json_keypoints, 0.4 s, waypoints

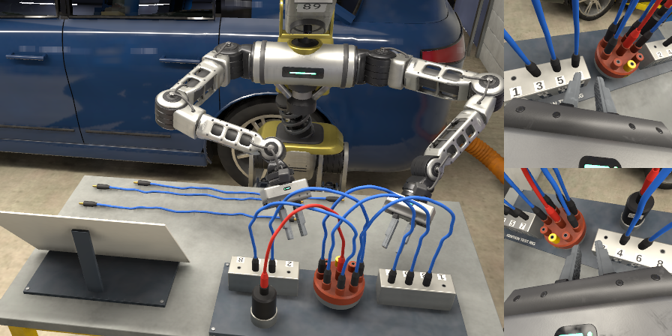R 545 12 151, 63 34 -70, 47 -88 -1, 24. L 540 243 129, 67 -37 -64, -48 -88 1, 23. Base. Camera 1454 17 970, -81 -10 -57, -12 99 0
{"right": {"points": [469.2, -28.6, 234.5, 534.4, 31.7, 150.8, 555.0, -7.3, 150.4]}, "left": {"points": [459.8, 287.1, 205.9, 530.1, 223.9, 128.8, 550.7, 262.0, 128.5]}, "base": [0.0, 0.0, 0.000]}

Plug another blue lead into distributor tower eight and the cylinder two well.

{"right": {"points": [441.5, -155.3, 271.4, 462.9, -99.1, 164.8, 497.1, -133.1, 164.6]}, "left": {"points": [432.2, 245.0, 247.4, 459.1, 181.3, 146.4, 494.0, 214.7, 146.2]}, "base": [0.1, 0.0, 0.000]}
